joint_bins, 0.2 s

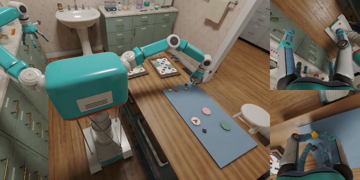R joints 95 105 131 57 51 69 -67, -108 -804 48, 0 1 -100, -46 89 1, 28, tips 0 -21 123, 20 0 123, 0 20 122, -20 0 122. L joints 119 66 -93 83 -61 97 -49, 498 282 274, 0 0 -100, 0 -100 0, 126, tips 0 73 123, 73 0 123, 0 -73 123, -73 0 123. Torso joints 340. Base. Camera -598 10 768, 60 -32 -74, -41 -91 6

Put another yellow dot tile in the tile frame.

129 131 132 126 121 126 133 60 128 128 128 128 128 128 128 128 128 128 128 128 128 128 128 128 128 128 128 255 128 128 128 128 128 128 128 128 128 128 128 128 128 128 128 128
